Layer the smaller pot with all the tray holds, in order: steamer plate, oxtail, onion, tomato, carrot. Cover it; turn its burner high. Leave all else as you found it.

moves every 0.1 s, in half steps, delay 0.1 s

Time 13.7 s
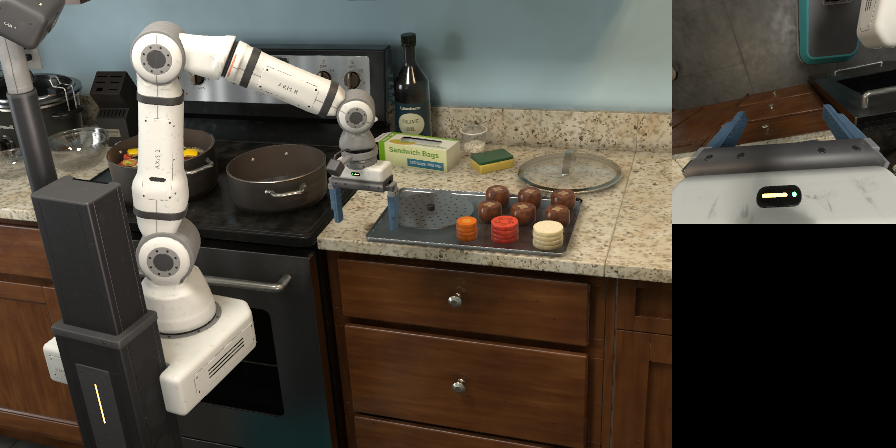C525 R498699660501600500412501547110e412605662

hold
E510501
E534504
E568508
E600512
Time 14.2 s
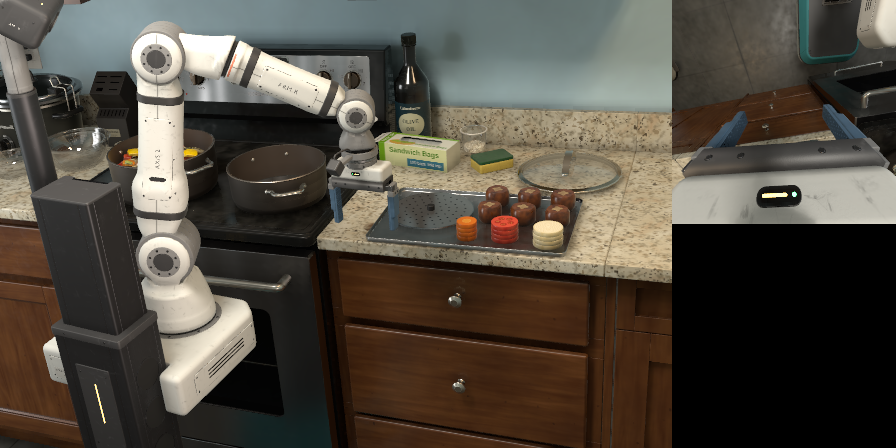C525 R498699660501600500412501547110e412605662

E619514
E621515
E605513
E574509
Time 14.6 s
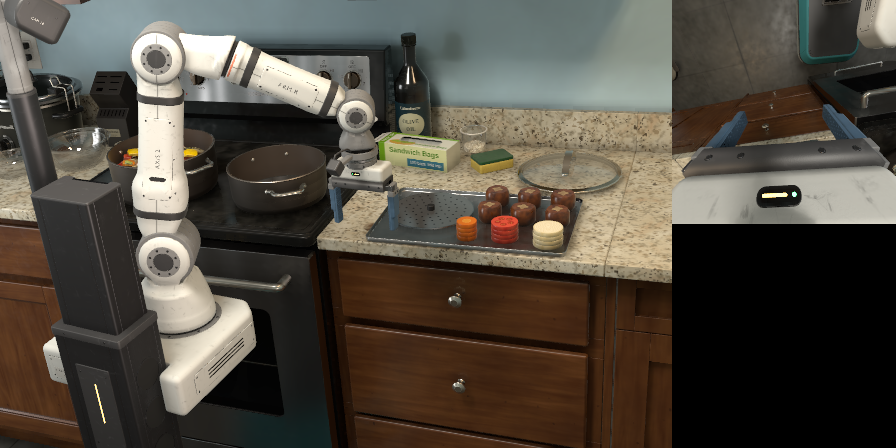C525 R498699660501600500412501547110e412605662

hold
hold
hold
hold
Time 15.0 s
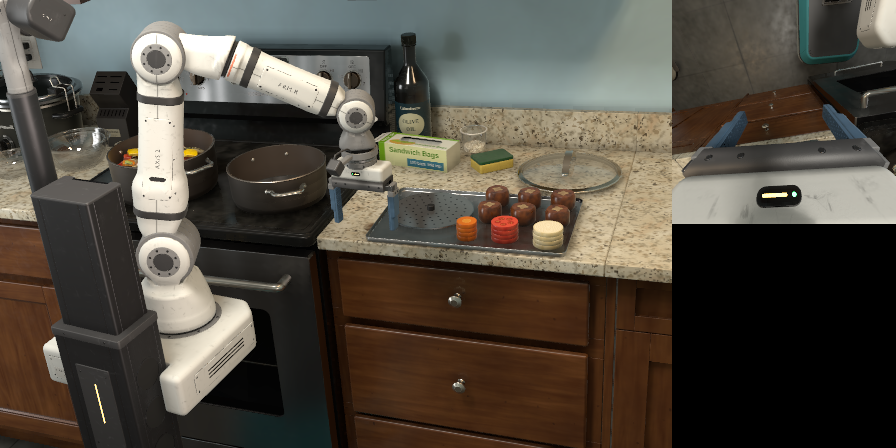C525 R498699660501600500412501547110e412605662

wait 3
B500500498
B498500492
B497500483
B495500472
B494500461
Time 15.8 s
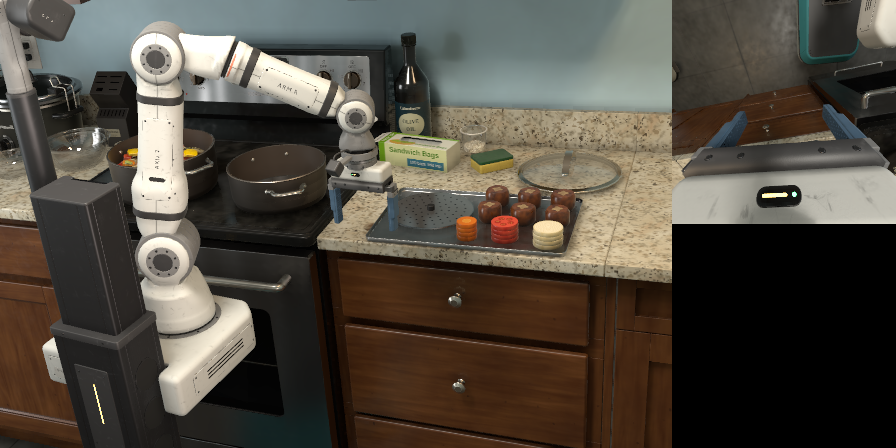C525 R498699657501600500412501548110e412605660

R500500497 B492500450
B490500440
B489500431
B488500419
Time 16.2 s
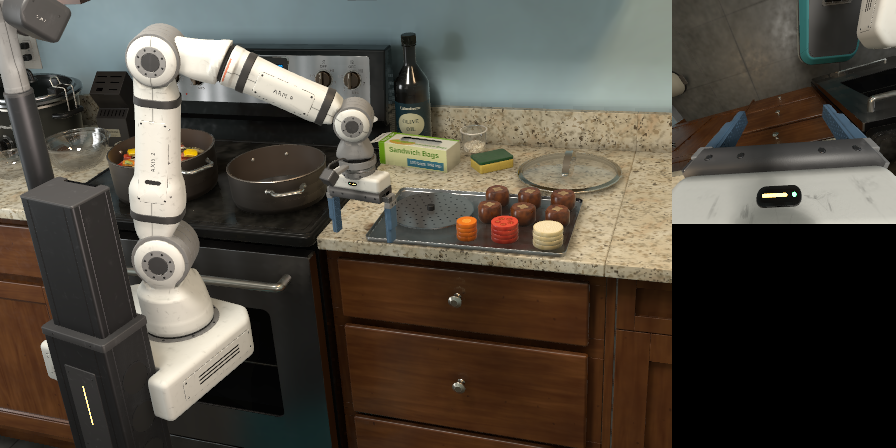C525 R496699644501600500418501557110e411605655

B487501410
R500500497 B486502401
B485502395
R501500498500502500500 B485502389
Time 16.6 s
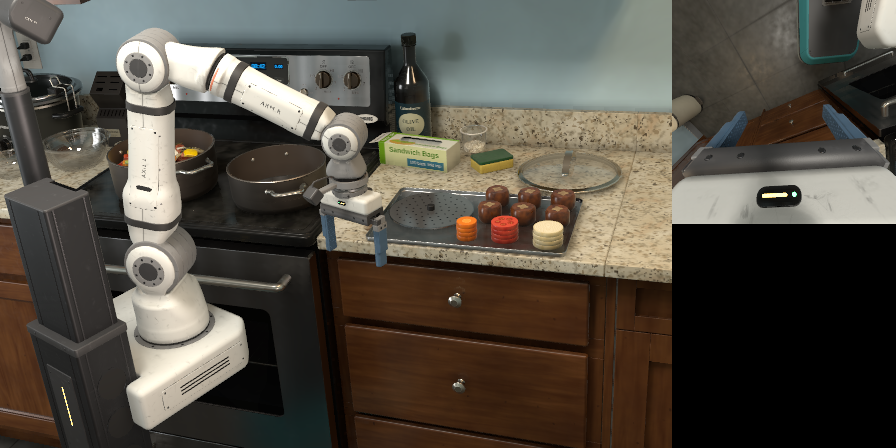C525 R491699623501600499427501568110e409605648

B483504383
B482503381
B483502378
B482505377
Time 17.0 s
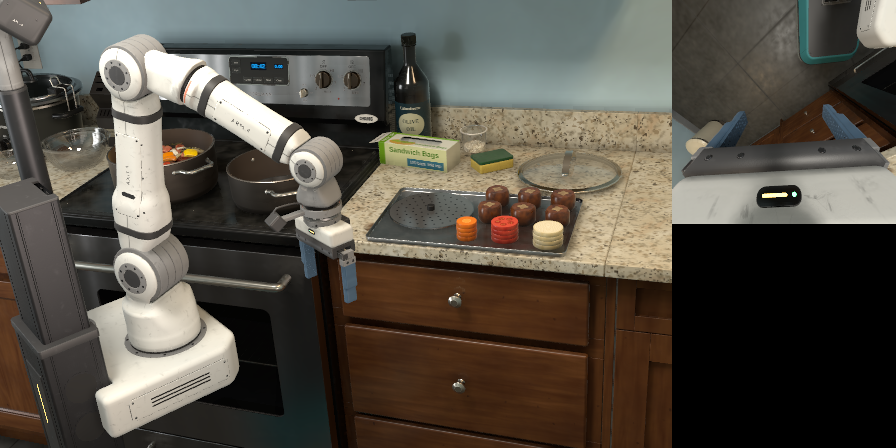C525 R479698595501600499445501584110e405605638

B482506379
B485502385
B484505389
B481509398
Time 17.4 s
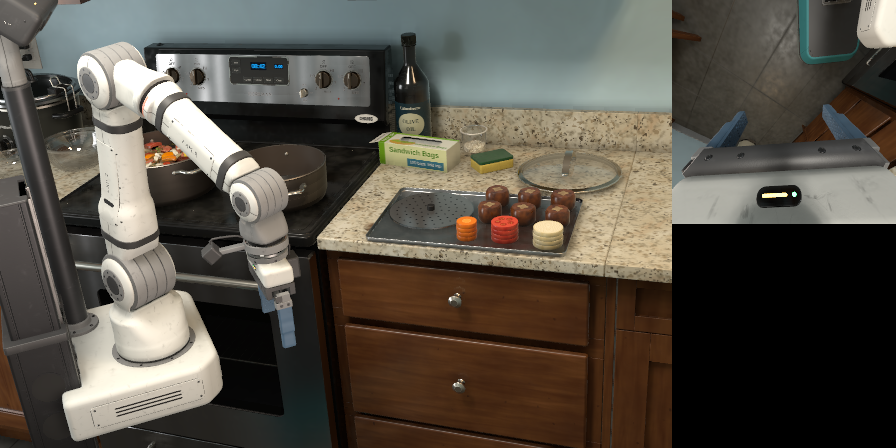C525 R455700561500600500474500597110e395605626

R488492508 B485503409
B486504411
R504504497 B485509422
B488505429
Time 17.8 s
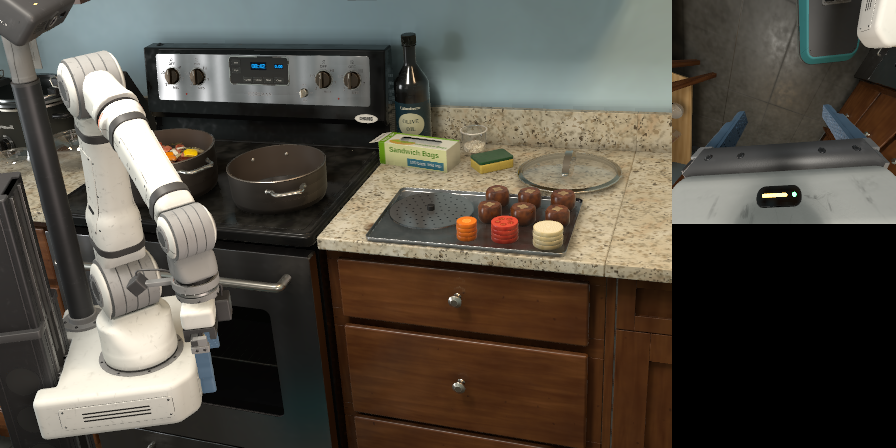C525 R431700544500600500496500600110e388605620

R505502497 B490504434
B490508443
B493507452
B495506458
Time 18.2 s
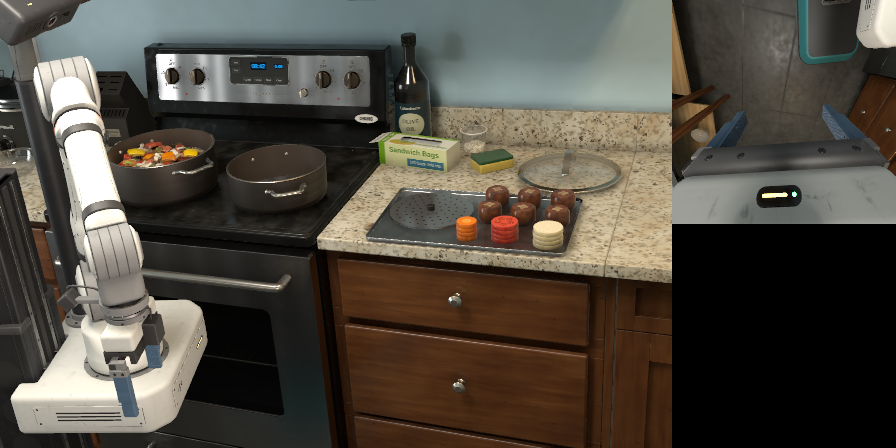C525 R405698536500600499515501599110e378605616

R508506492 B495508463
R498498505500498500500 B497508473
B499507482
hold
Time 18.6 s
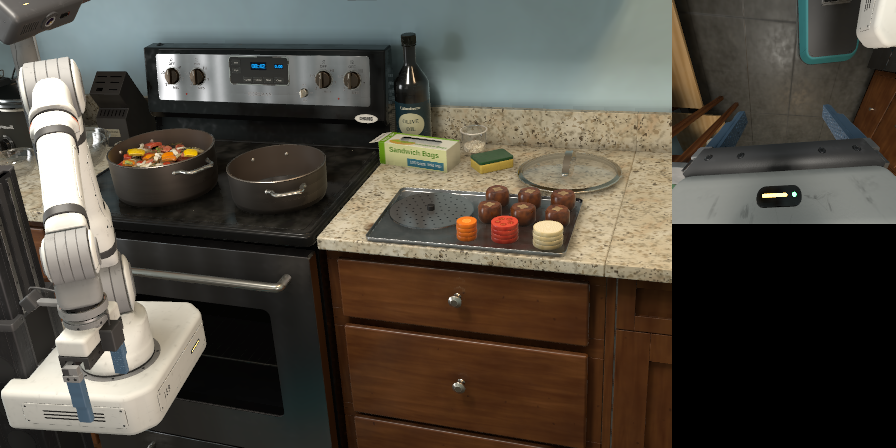C525 R395698532500600499522501597110e375605615

R501500502 B505508494
B510508495
B516508496
B523508496
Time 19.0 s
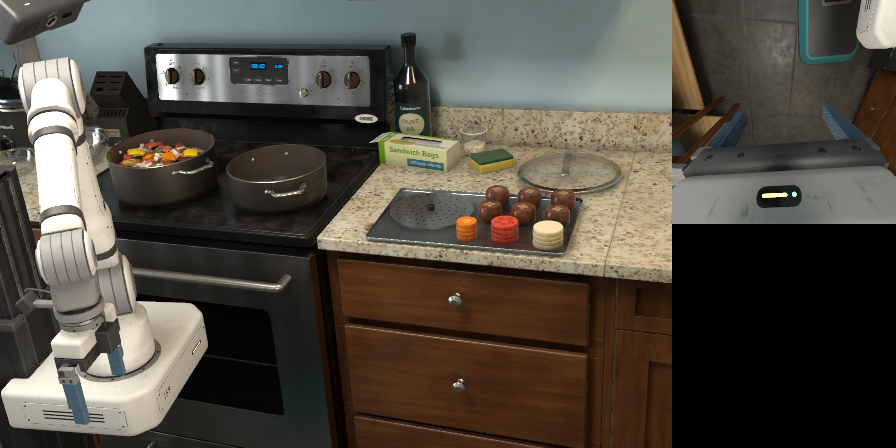C525 R396699531500600499523501597110e376605615

B529507493
B534506488
B539506486
R502500499 B544505486
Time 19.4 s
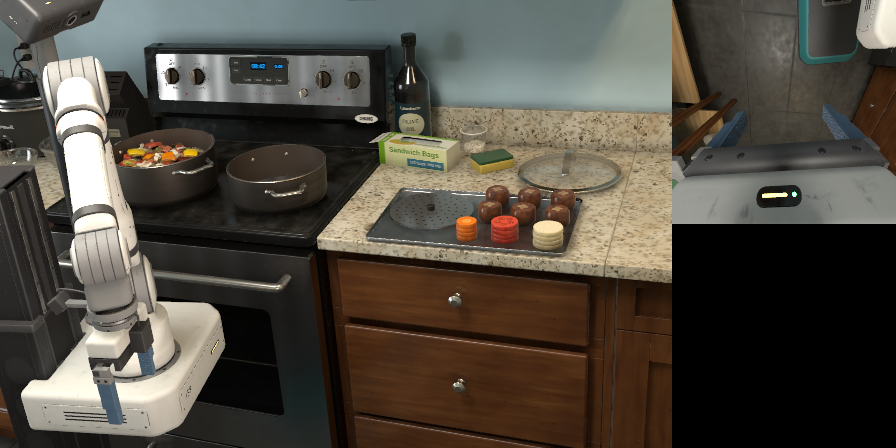C525 R409699530500600499521501598110e388605613

B549504485
B552503485
B554503486
B556502486
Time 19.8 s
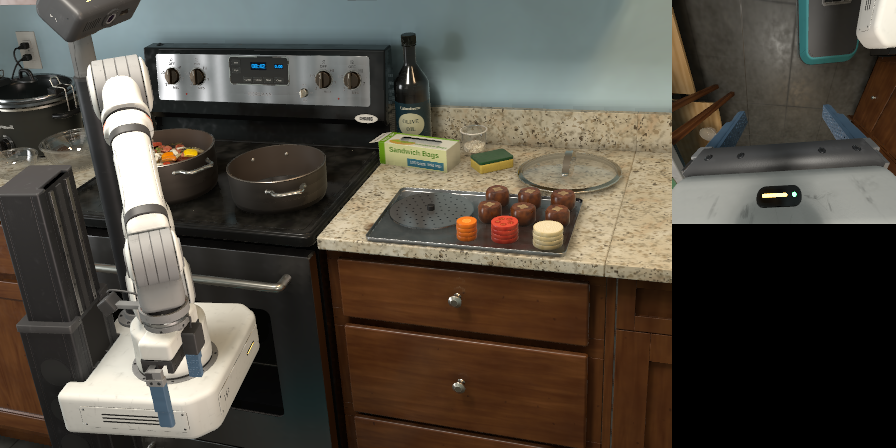C525 R431699525500600499521501598110e413605608

B558502487
B558501488
B557501488
B555500489
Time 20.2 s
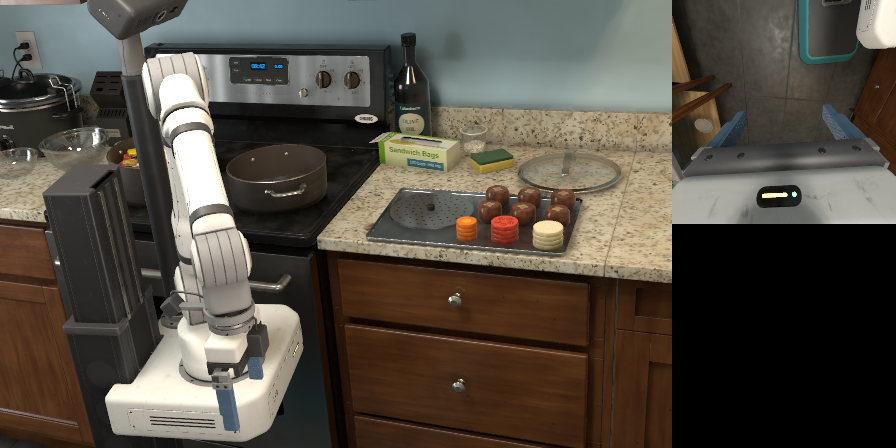C525 R452699521500600499521501598110e431605604

B553500489
B551499490
B548499490
B543499491
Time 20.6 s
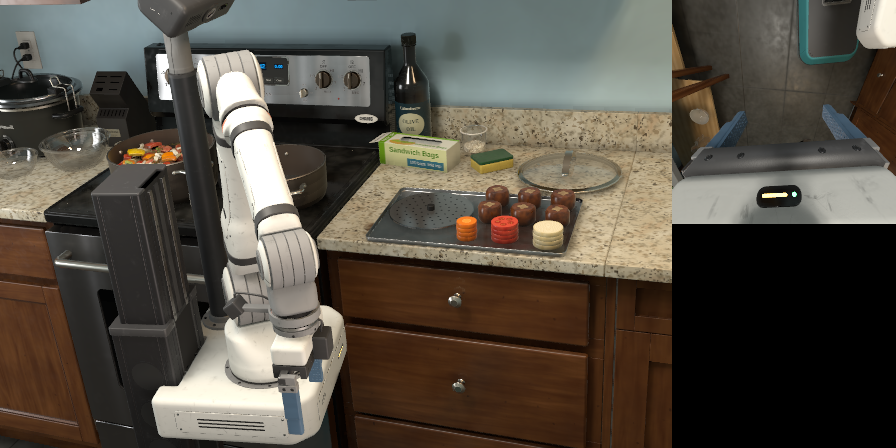C525 R477699515500600499521501598110e458605598

B538499491
B532498491
B526498492
B520498493
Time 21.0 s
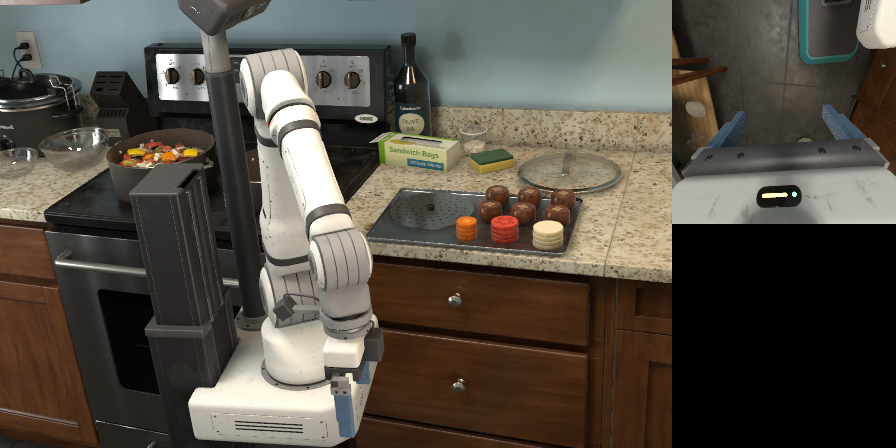C525 R491699512500600499521501598110e469605596

B514498494
B508498495
B503498498
B501497506
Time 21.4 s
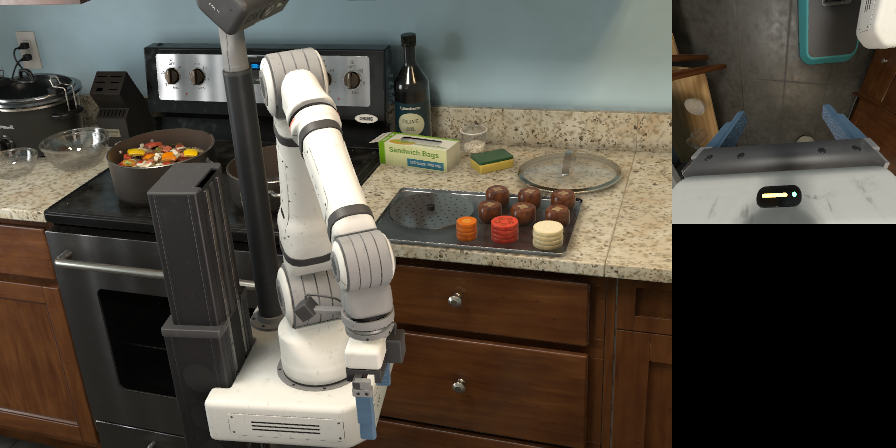C525 R496699511500600499522501598110e475605594

B503497517
B505498532
R504500500 B506498548
B507498561
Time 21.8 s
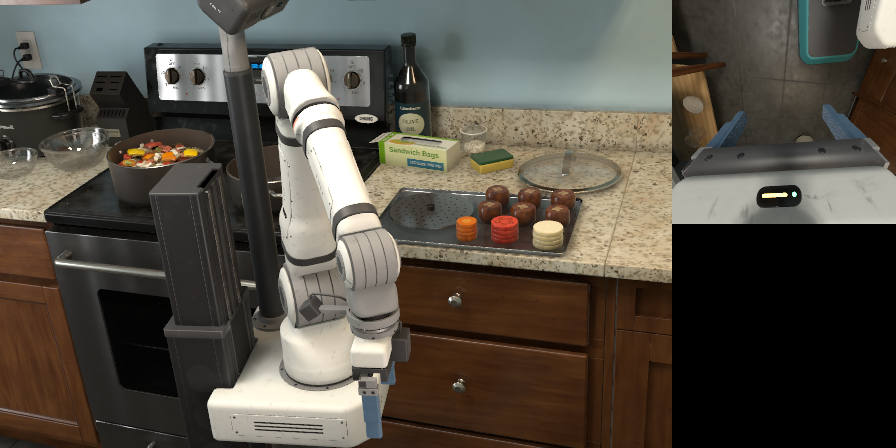C525 R500699512500600499520501598110e477605595

B508498573
R503500501 B510498584
B512499595
B513499607
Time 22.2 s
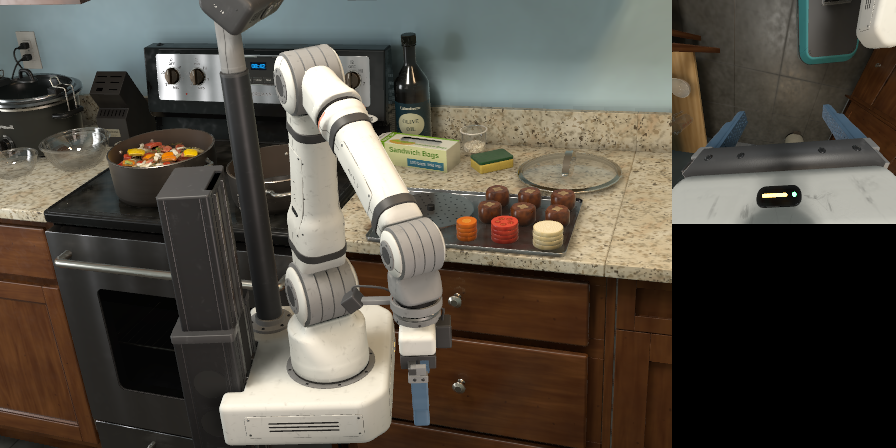C525 R515699517500600499507501600110e482605597

R503500503 B513498613
R498500498 B514499620
R500500502500498500500 B516501624
R507500507 B513498625
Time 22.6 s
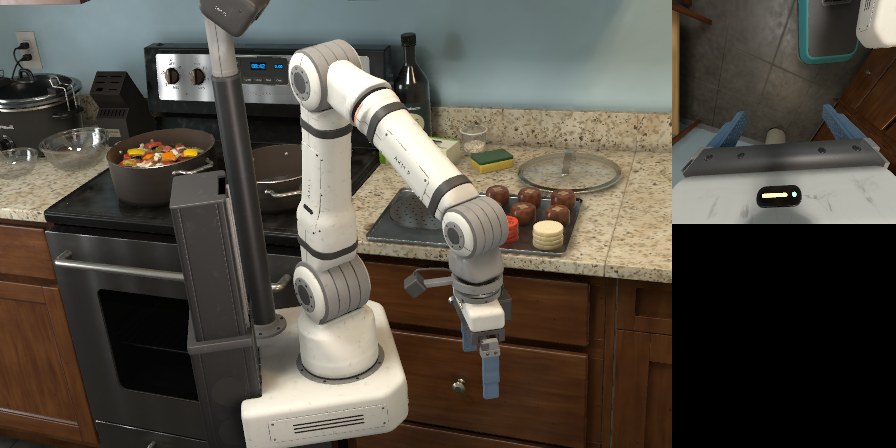C525 R538699531500600500486500599110e490605602

B512499626
B515504617
B513501611
B510499604
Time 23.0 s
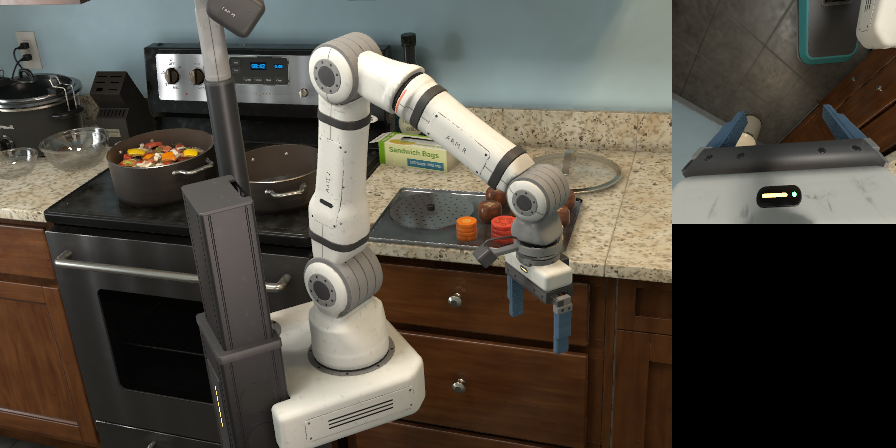C525 R564699556500600499460501592110e498605610

B514505590
B512504585
B509500576
R499502482 B509504566
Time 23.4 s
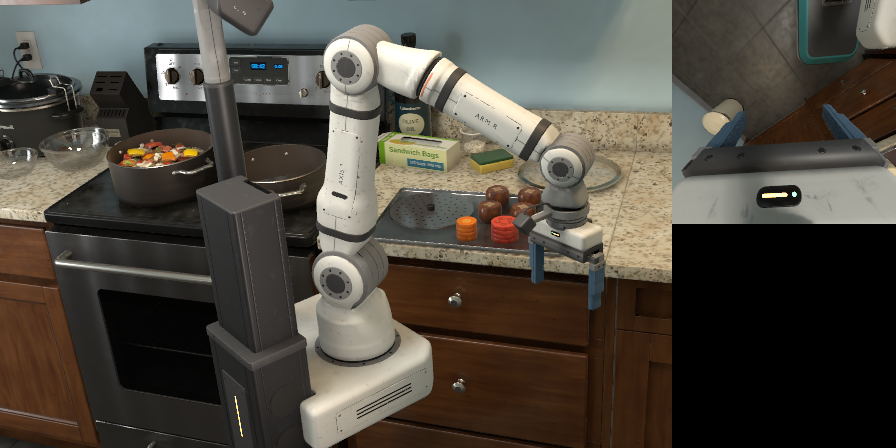C525 R579698580500600499440501580110e502605617

R499498508 B508505557
B506503547
R499502488 B505504536
R499500502500502500500 B503504523
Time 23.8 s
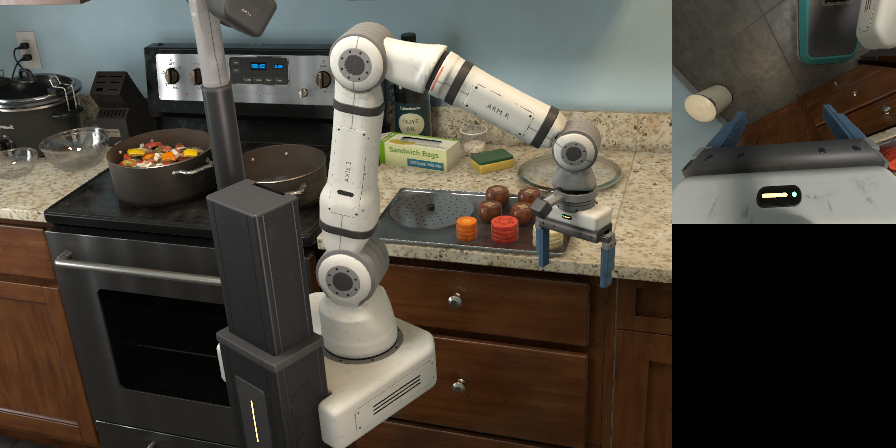C525 R585699593500600499430501572110e504605622

hold
R500500493
hold
hold
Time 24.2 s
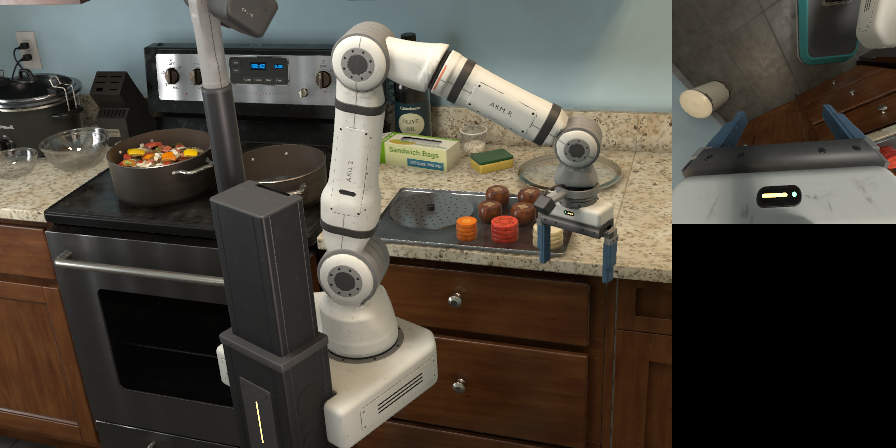C525 R586699596500600500429501570110e504605623

hold
hold
hold
R500500500
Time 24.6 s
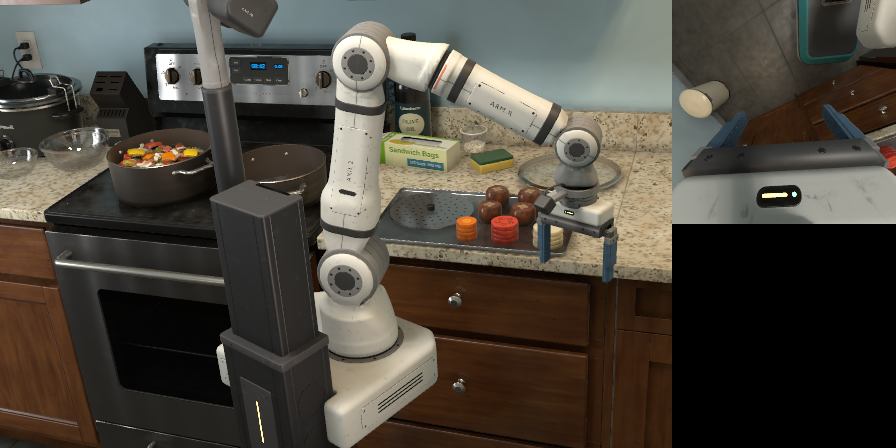C525 R586699597500600499429501570110e504605623

hold
hold
B500500500 E502500
E520501
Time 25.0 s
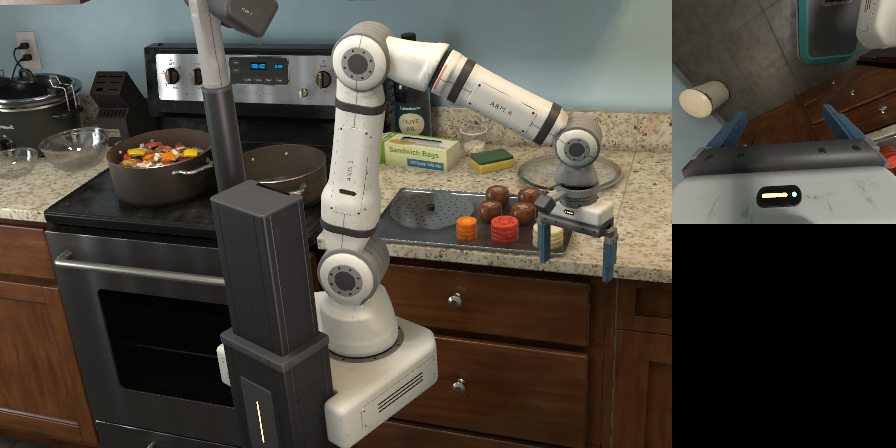C525 R586699597500600499429501570110e504605624

E550502
E585503
E612504
E625504
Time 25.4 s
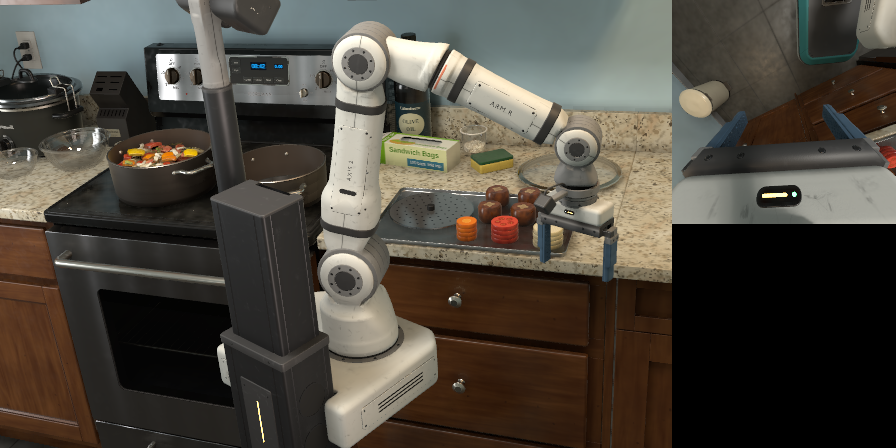C525 R586699597500600499429501570110e504605623

E619504
E595504
E559502
hold
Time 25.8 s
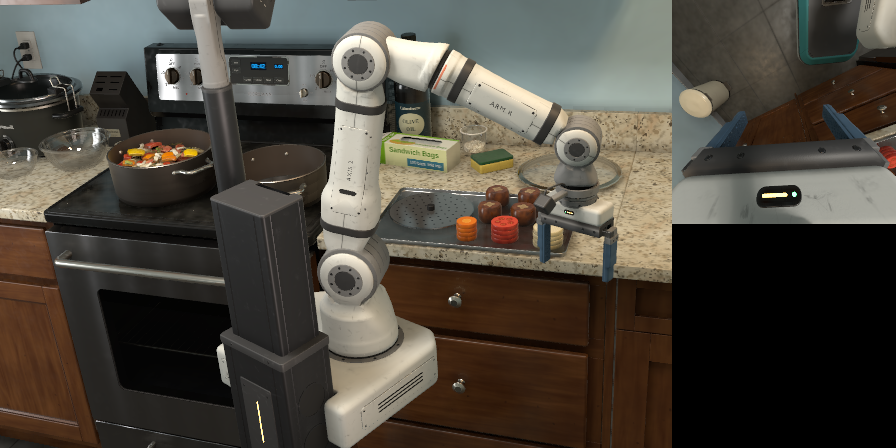C525 R586699597500600499429501570110e504605623

hold
hold
hold
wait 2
R491502527500498500497
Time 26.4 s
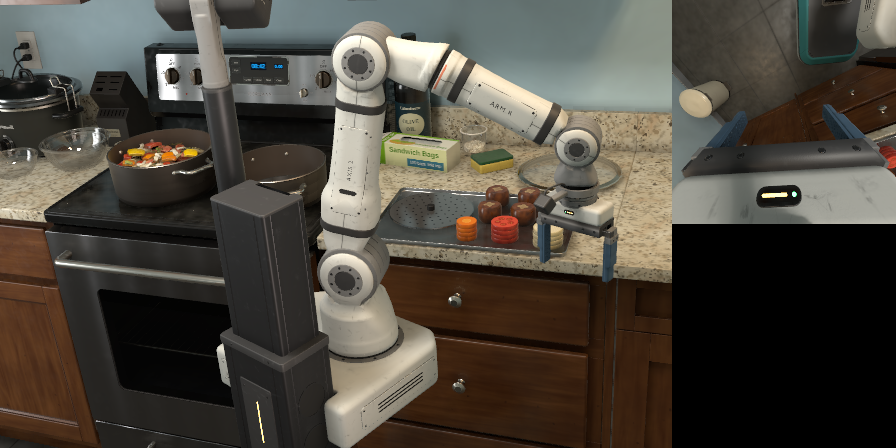C525 R586699597500600499429501570110e504605623

R480504557500496500500
R470504582500494500491
R465506594500492500488
R462506601500490500500
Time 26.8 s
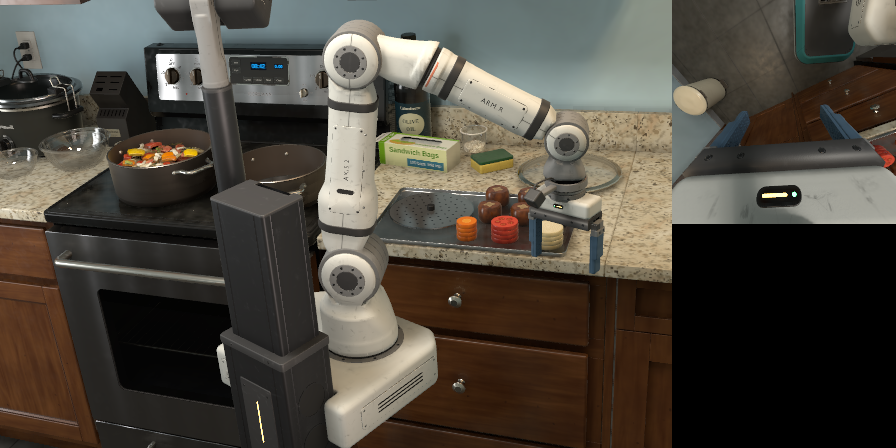C525 R582700608500600499427501568100e499604626

R461506603500490500495
R461506603502492501500
R461508603502492501494
R463508603502492501500
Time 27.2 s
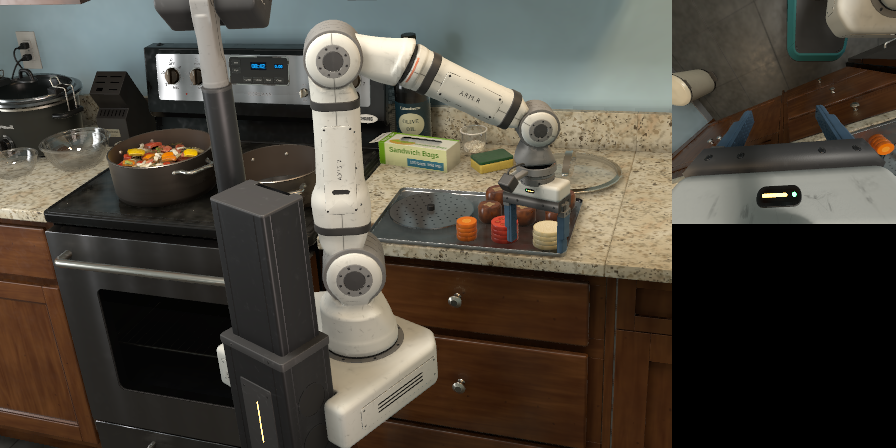C525 R574701629501600499422501563090e490604628

R463508603502492499495
R463506603502492499500
R461506605501492502494
R461508605501492502500
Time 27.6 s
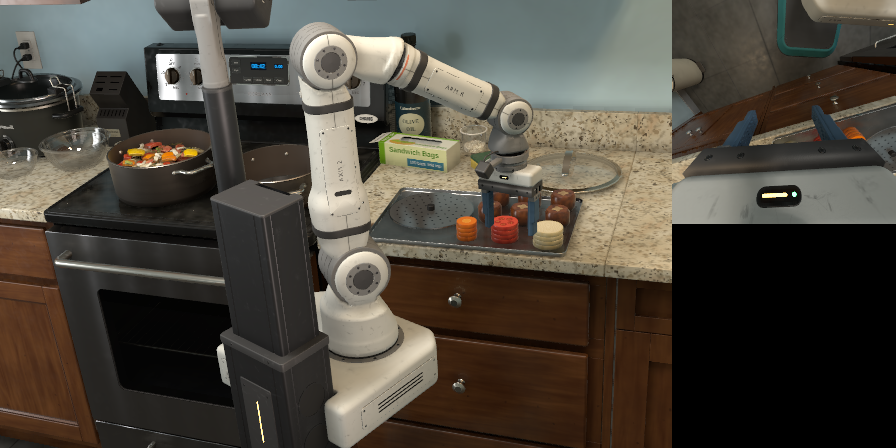C525 R565703654501600499418501558075e487604626

R463508605502490501495
R463506603502490499500
R463506603502492499495
R463508605502492501500
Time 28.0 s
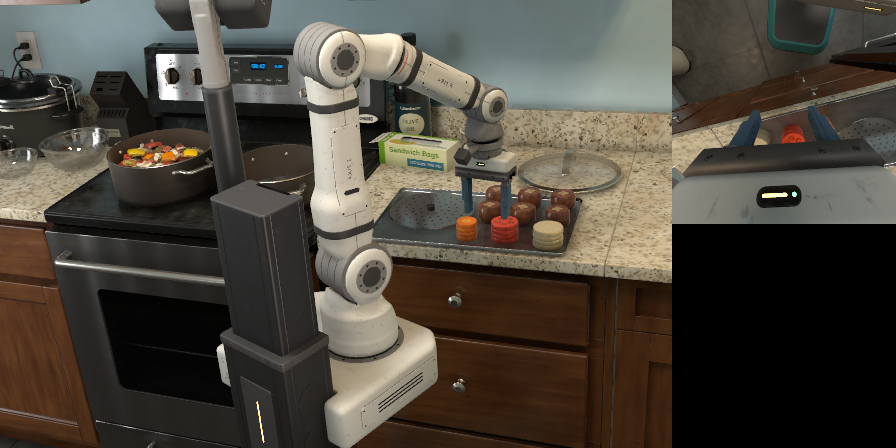C525 R557704676501600499415501552064e491604628

R463508605502492501494
R463508605502492501500
R463508605502492501495
R463510605501492502500
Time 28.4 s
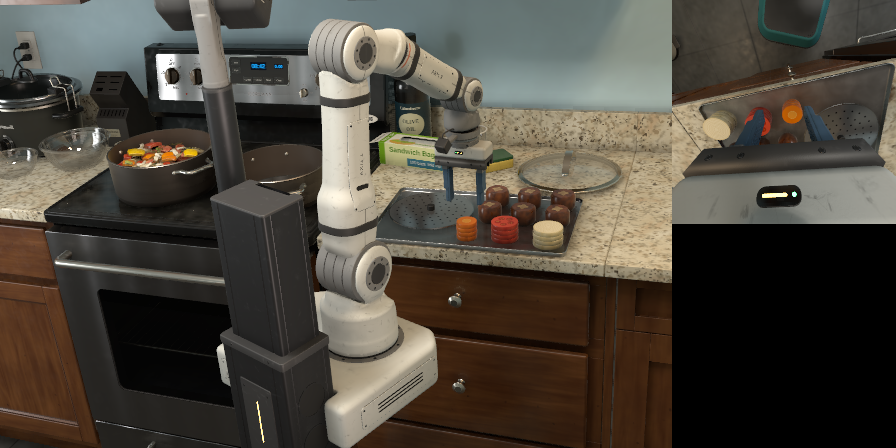C525 R549706698500600499412501547053e498604637

R464512607500492500494
R464516607502490499500
R465520602502490501495
R466532598502492501500
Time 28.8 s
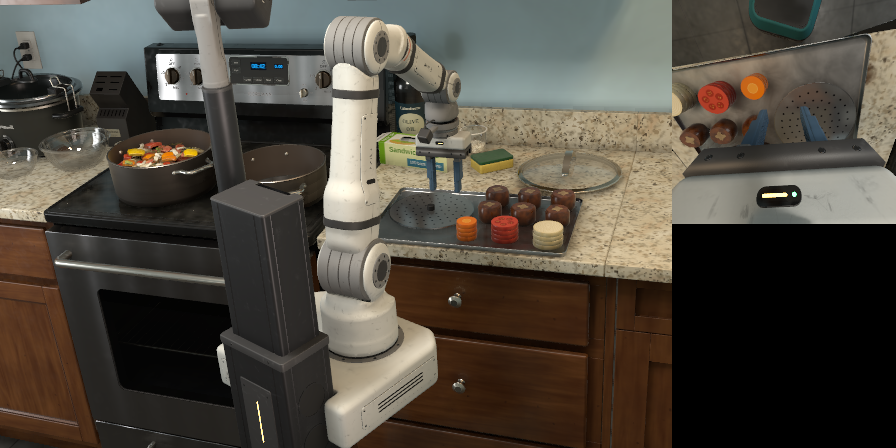C525 R542708718501600499409501542046e502606647

R468542591502494501500
R478548566502496499500
R489546536
R495528514
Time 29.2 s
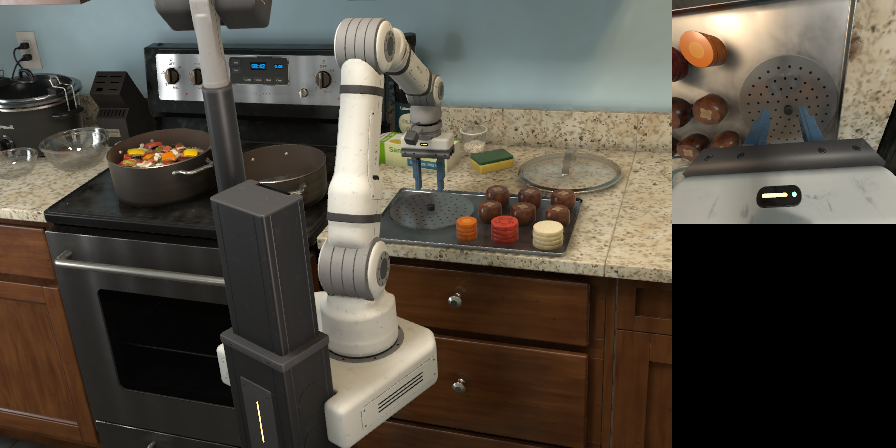C525 R536717736500600499407501537041e505611662

R499510504501498502500
hold
hold
R500500500
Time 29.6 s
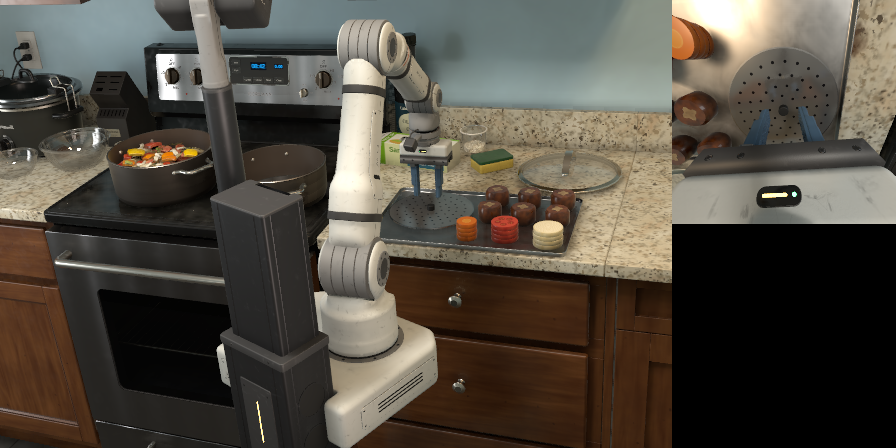C525 R535720737500600500407500536041e506612665

hold
hold
R504520507
R508538514
R507546513
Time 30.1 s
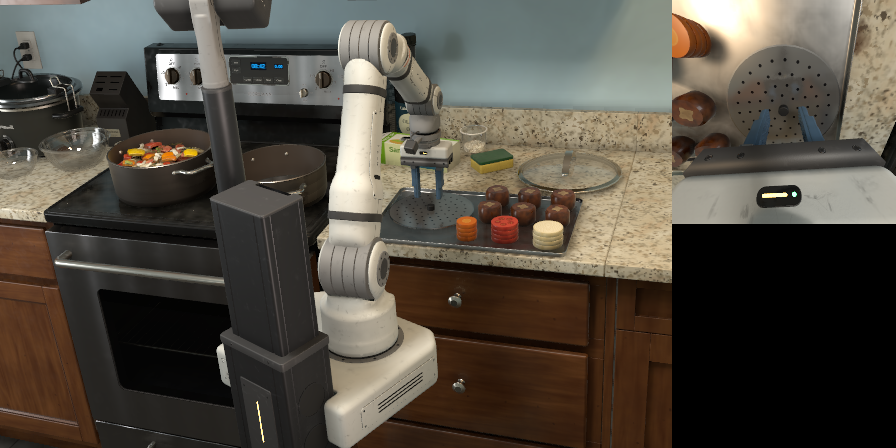C525 R536724739500600500407500537041e507614668

R503540505
R500522500
R500508500
hold
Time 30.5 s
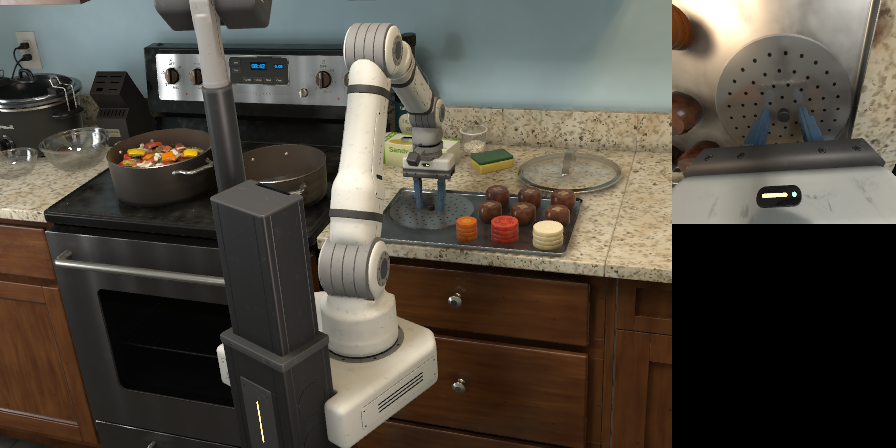C525 R536730740500600500407500537041e508615671

R499500498500500500460
R500498500
hold
hold
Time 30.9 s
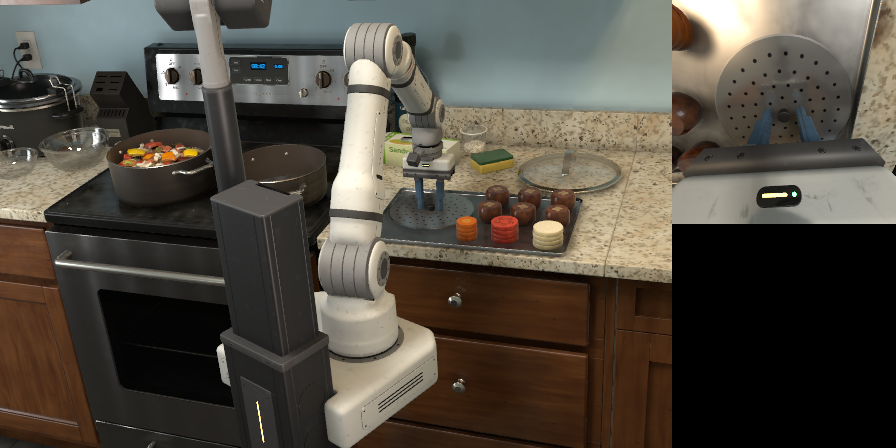C525 R536730740500600500407500537026e508615671

hold
hold
hold
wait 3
R500470500
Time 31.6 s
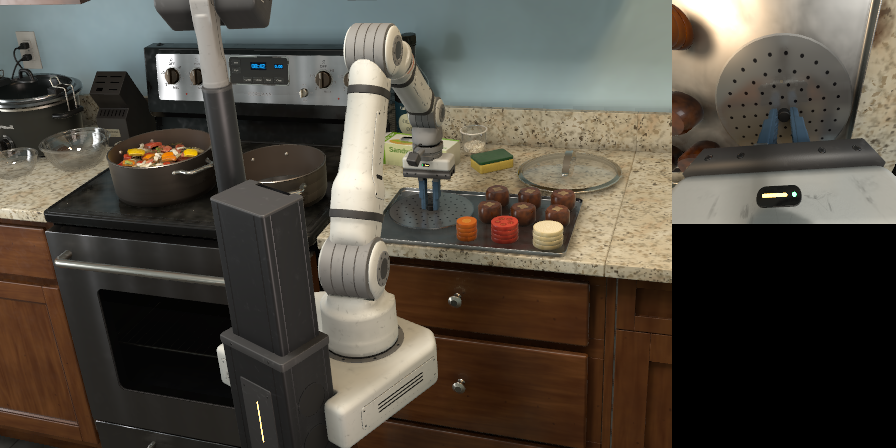C525 R536730740500600500407500537017e508615671

R500438500
R494408502
R483396506
R463398516
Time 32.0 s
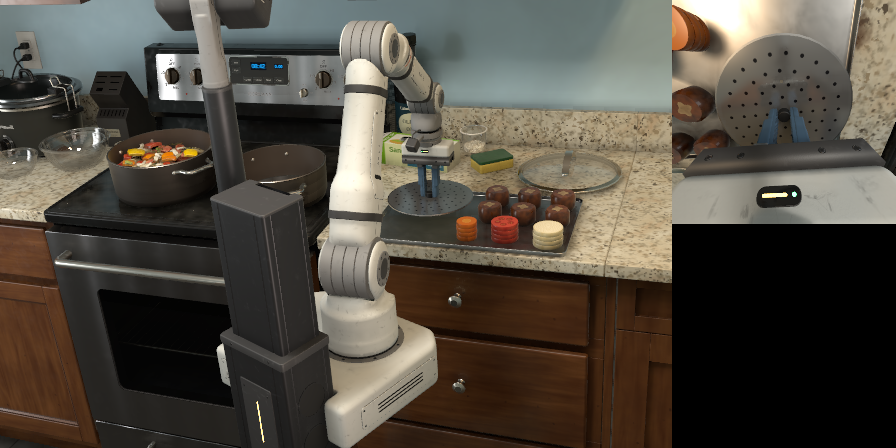C525 R536716740500600500407500537017e505612664

R440412524
R421432531
R408450536500500500500
R401466540
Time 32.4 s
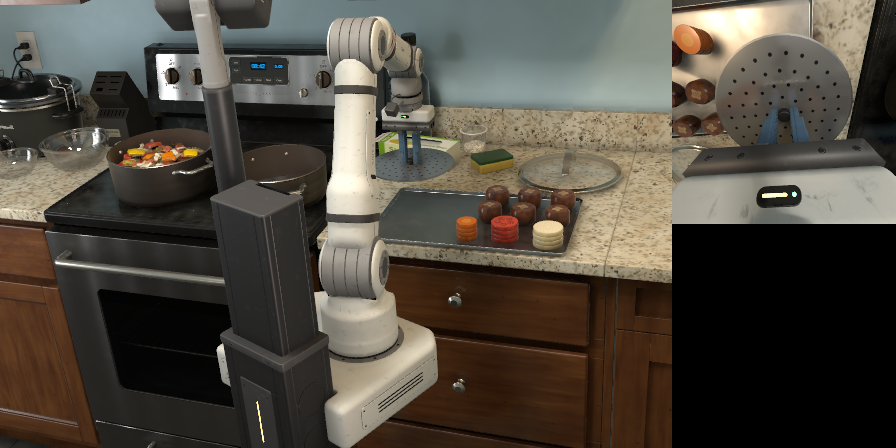C525 R524700744500600500407500537017e500610661

R397476541
R397486541
R395494542
R395498542
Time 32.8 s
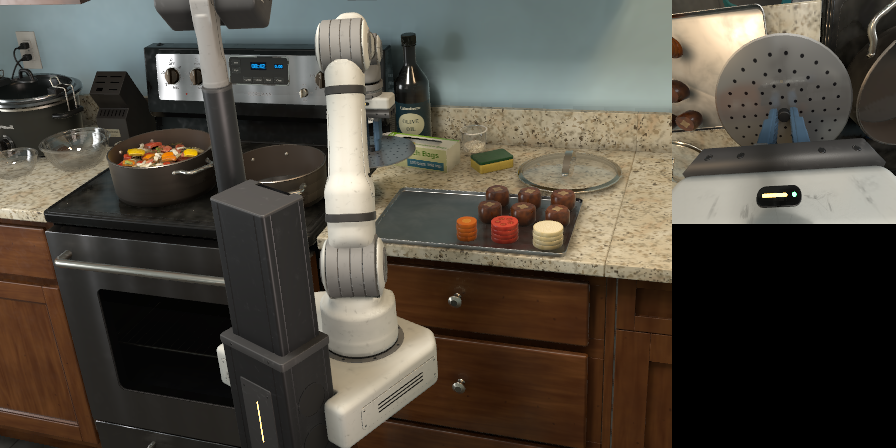C525 R503694753500600500407500537017e494611664

R395500542
R395500540
R395502542
R395504542
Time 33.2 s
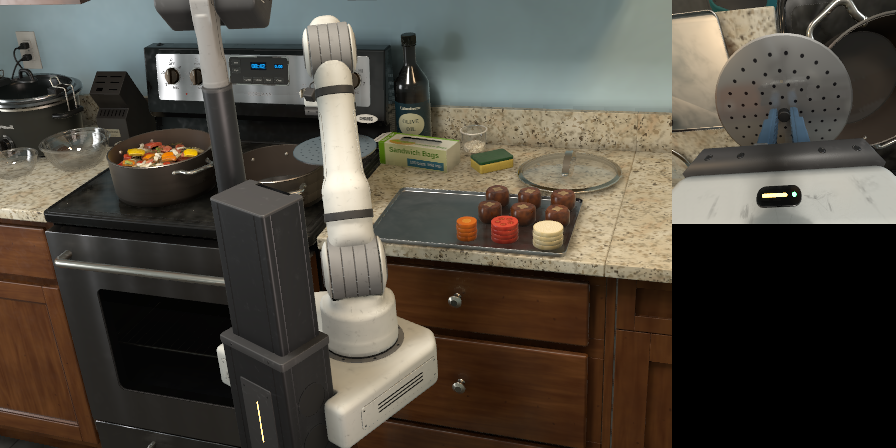C525 R480694762500600500407500537017e487614672

R397506541500500500500
R397510541
R400516538
R423522530
